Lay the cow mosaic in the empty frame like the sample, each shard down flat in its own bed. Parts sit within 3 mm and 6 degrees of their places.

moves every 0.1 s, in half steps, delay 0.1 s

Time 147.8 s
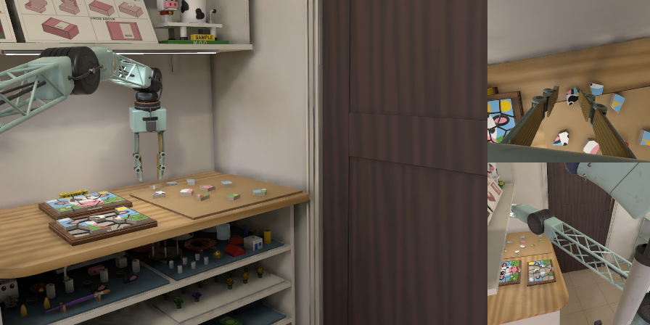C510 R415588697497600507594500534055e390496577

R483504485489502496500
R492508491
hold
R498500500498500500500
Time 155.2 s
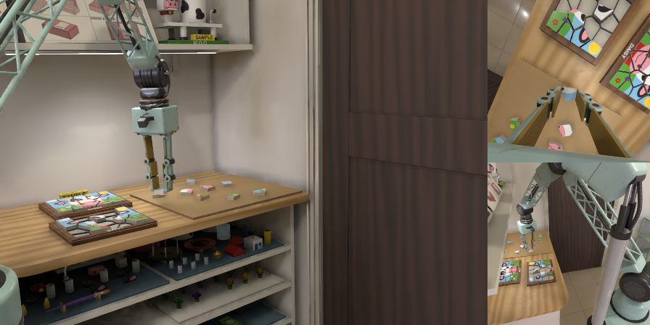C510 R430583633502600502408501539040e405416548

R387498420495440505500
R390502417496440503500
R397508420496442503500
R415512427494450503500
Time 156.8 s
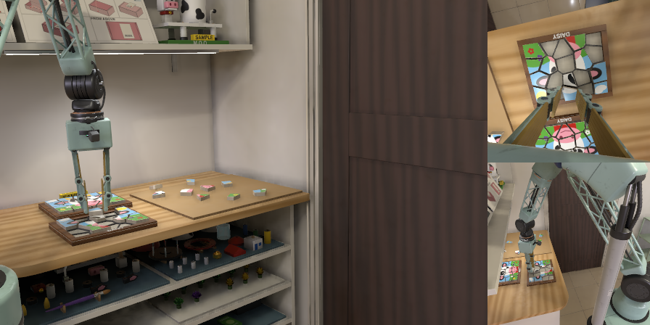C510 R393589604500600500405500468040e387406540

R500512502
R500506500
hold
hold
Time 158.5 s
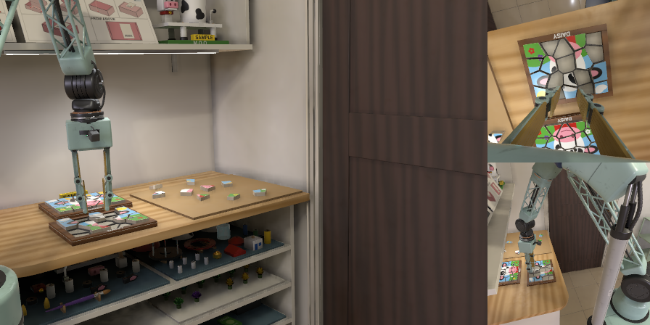C510 R394587605500600500406500467046e388405538

R561484563500494502500
R579486584500492500504
R591494596500492500500
R594500600500490500500
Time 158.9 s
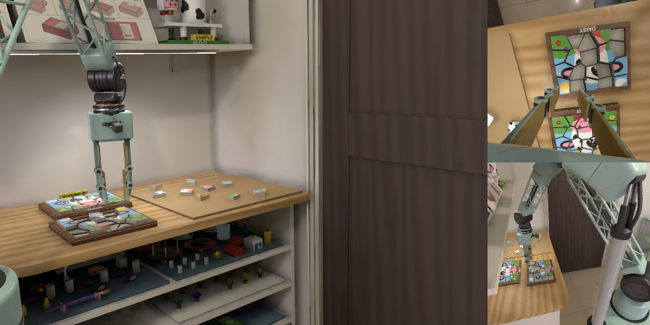C510 R410584622499600499407499462050e397411545

R598502601502490498500
R596500601504490497503
R596500599504490497500
R596502597506492497500
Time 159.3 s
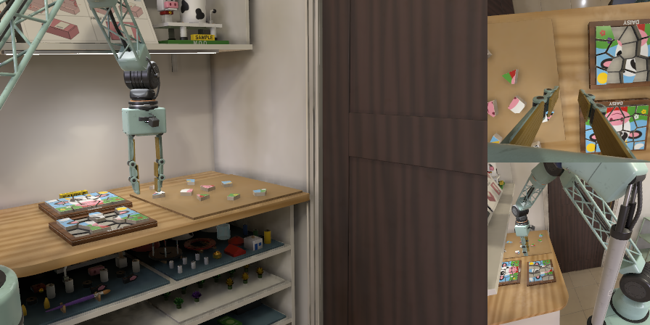C510 R430584643498600498411497455053e409425556

R591504596505492495500
R587502593505492495500
R584502589506492497500
R582502585506492497504
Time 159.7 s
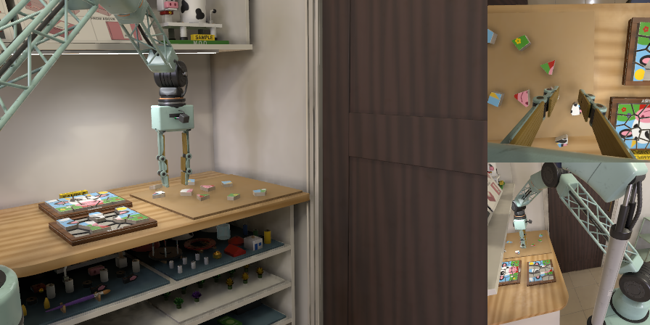C510 R449584662498600498413498450053e419441566

R579508584506492497500
R575514581504492497500
R567518572504492497500
R553518558
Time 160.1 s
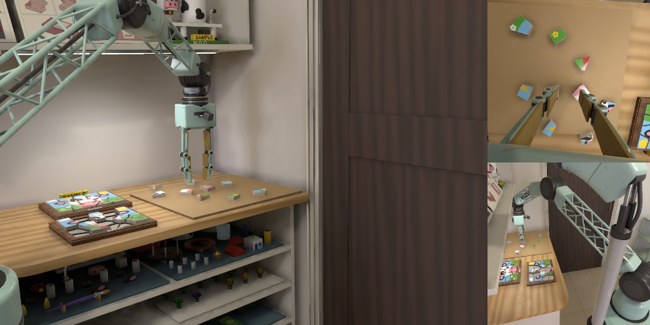C510 R465585679498600498417497445057e428461576

R537514538505496495500
R520508523
R506504511
hold
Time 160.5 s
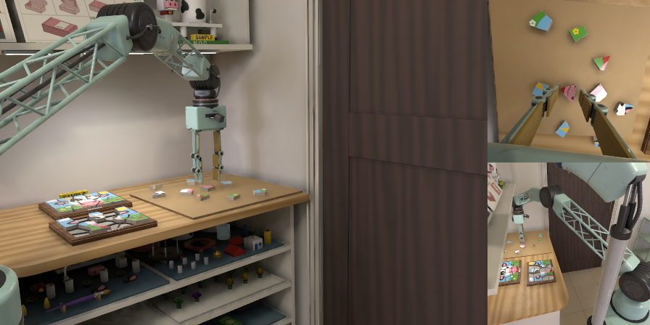C510 R470587684499600499418499443057e431469579

hold
hold
R500512500500498500500
R502524502500496500500
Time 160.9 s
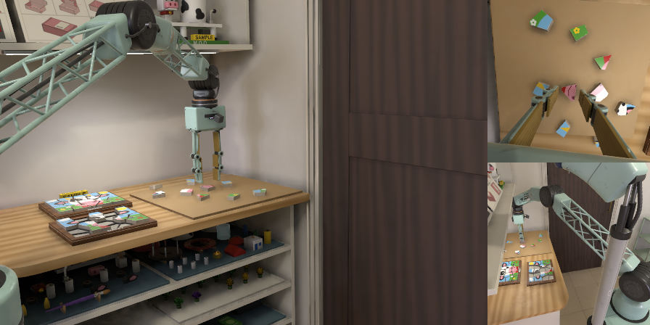C510 R470588684500600500418500443057e430469579

R502528502
R500520500502498500500
R500512500
hold
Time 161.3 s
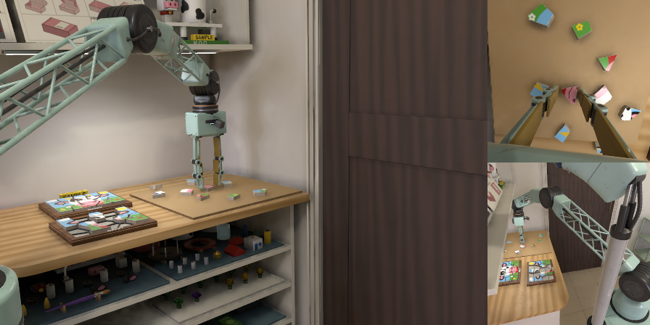C510 R470593684500600500419500442057e431470579

R500502500
R500500500500500500460
R500500502500500500460
R500500502500500500460
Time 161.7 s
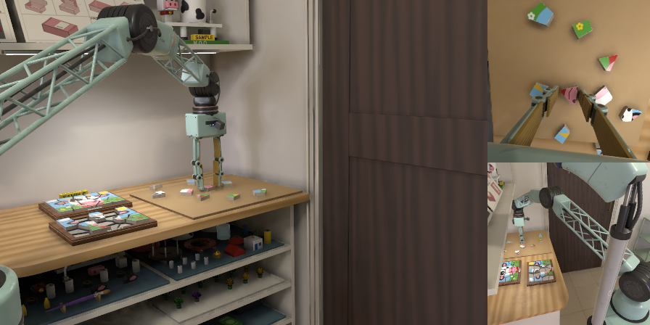C510 R470593684500600500419500442045e431471579

R498500500500500500460
R500500498500500500460
R500500500500500500490
R500500500500500500490
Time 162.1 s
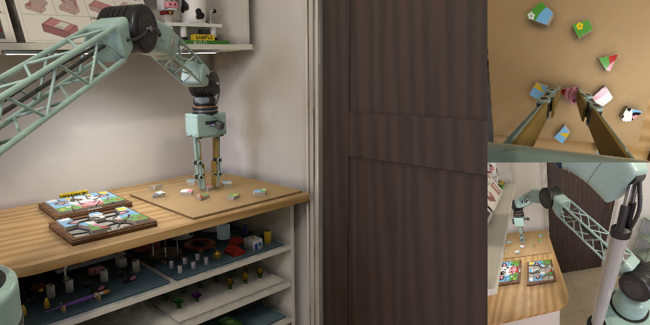C510 R470593684500600500419500442041e431470579

R500500500500500500490
hold
R500500500
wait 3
R500484500
R498468498
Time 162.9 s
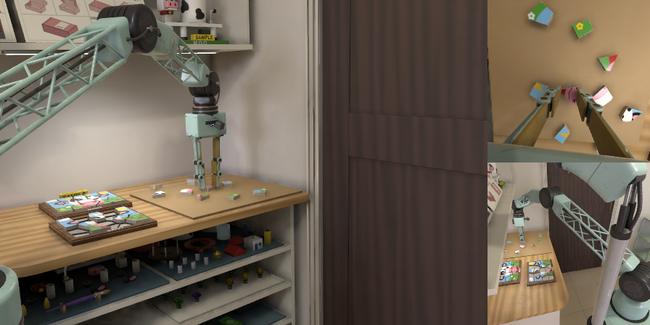C510 R470592684500600500419500442041e431470579

R492464487500506500500
R485476472498512500500
R470480444498520500500
R454478419500530500500
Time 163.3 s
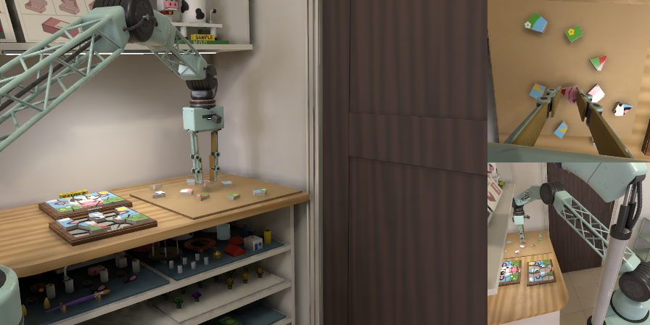C510 R467586678500600500414500449041e428459574

R442482400500538500500
R439490393496542503500
R440496388494542503500
R440496388494542503500
